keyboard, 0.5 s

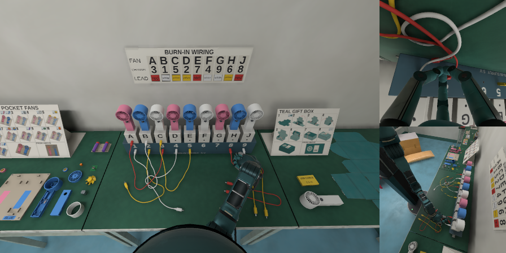R 255 713 458, -18 64 75, -96 -28 1, 0, tips 0 -6 154, 6 3 154, -6 3 154. Base. Head 0 46. Camera 757, 0 72 70, 100 0 0

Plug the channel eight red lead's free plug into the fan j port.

> d2 r21 s14 thumb 0 -27 19 index 30 18 29 middle -32 18 29
